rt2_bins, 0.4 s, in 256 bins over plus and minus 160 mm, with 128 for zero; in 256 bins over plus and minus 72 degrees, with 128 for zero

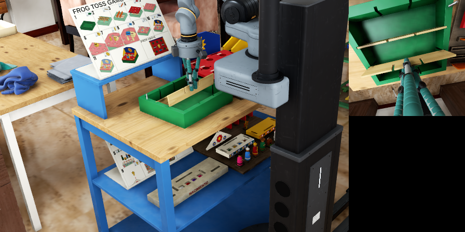R 436 -2 100, 0 0 -100, 55 -83 0, 11. Base. Camera -745 1104 816, 68 -57 -46, -67 -73 -8

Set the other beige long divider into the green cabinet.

0 128 128 124 128 128 128 255 128 128 128
